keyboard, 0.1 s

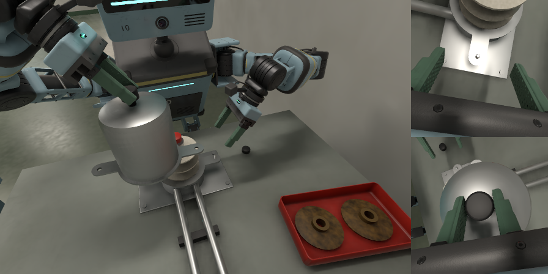R -152 183 350, 56 82 10, 17 0 -98, 33. L 37 406 483, -55 82 -17, -29 0 96, 84. Base. Camera 571, -3 65 76, 100 5 0

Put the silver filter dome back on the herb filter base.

R> d9 r4 w17 q1 x33
